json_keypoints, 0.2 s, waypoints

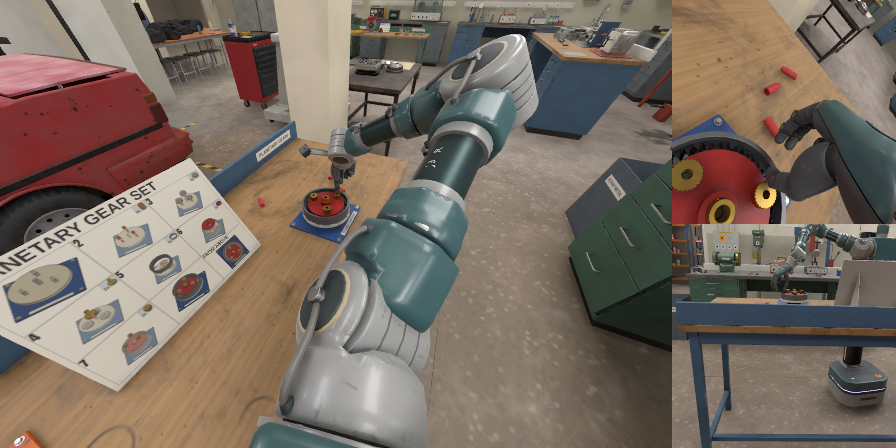R 191 -712 929, 1 0 -100, 14 -99 1, 30, tips 17 26 124, 24 71 125, 6 71 125, -10 40 66, -21 39 60. Base. Head -78 46. Camera 67 -86 1394, 14 -68 -72, -98 -21 0
{"arm": {"points": [189.8, -711.4, 1049.3, 187.3, -687.1, 929.1, 194.1, -736.8, 929.4], "thumb": [17.2, 26.0, 124.0], "index": [23.9, 70.8, 125.1], "middle": [6.4, 71.5, 125.2], "ring": [-9.6, 40.2, 66.0], "little": [-21.3, 39.3, 59.7]}, "base": [0.0, 0.0, 0.000], "head": [-1.364, 0.798]}

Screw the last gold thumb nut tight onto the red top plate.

{"arm": {"points": [178.4, -703.8, 1048.7, 175.9, -678.7, 928.5, 182.9, -730.1, 928.8], "thumb": [13.2, 24.7, 124.1], "index": [23.9, 70.5, 125.0], "middle": [6.4, 71.5, 125.1], "little": [-21.0, 38.6, 59.0]}, "head": [-1.363, 0.798]}
